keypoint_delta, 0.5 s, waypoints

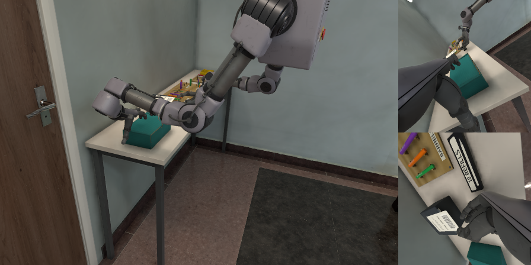R -83 542 1464, -98 3 -17, 1 99 15, 20, tips 15 29 125, 22 65 125, 5 64 126, -11 40 66, -27 38 60. L -239 522 1002, 8 98 19, -27 20 -94, 96, tips 15 37 107, 29 -132 104, 5 -133 105, -19 -133 102, -45 -125 82. Base. Camera 624, 2 45 89, 100 -5 0

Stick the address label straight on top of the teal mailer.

R498497509494510525501519514t500500500i500500500m500500500r500500500l500500499 L492504498493499495500505494t500499501i500500501m500500500r500500500l500500501 B500500500
